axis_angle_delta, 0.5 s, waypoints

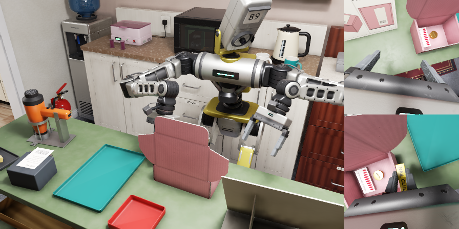R 518 -124 109, 35 -5 -94, -14 -99 0, 21. L 441 221 157, 51 -25 -82, -45 -89 0, 110. Base. Camera 1337 323 770, -78 -37 -50, -42 91 -2

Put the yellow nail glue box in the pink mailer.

right position: 1.0 5.9 -0.2; rotation: -0.02 -0.04 1.00 6.0; gripper: 1.1
left position: 0.0 0.0 0.0
base: 0.0 0.0 0.0
